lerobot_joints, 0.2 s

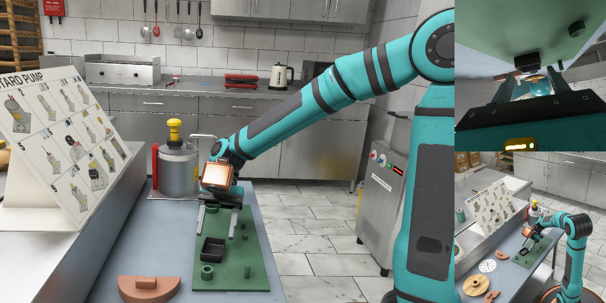R joints 58 1 128 45 85 -136, 419 -281 51, 40 69 -60, -86 50 0, 66. Camera 666 336 469, -38 -87 -31, -92 38 5
{"j1.pos": 58.3, "j2.pos": 0.7, "j3.pos": 128.0, "j4.pos": 45.1, "j5.pos": 85.4, "j6.pos": -136.3, "grip.pos": 60}

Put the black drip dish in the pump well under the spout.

{"j1.pos": 58.4, "j2.pos": 1.7, "j3.pos": 128.9, "j4.pos": 45.1, "j5.pos": 83.9, "j6.pos": -137.8, "grip.pos": 60}
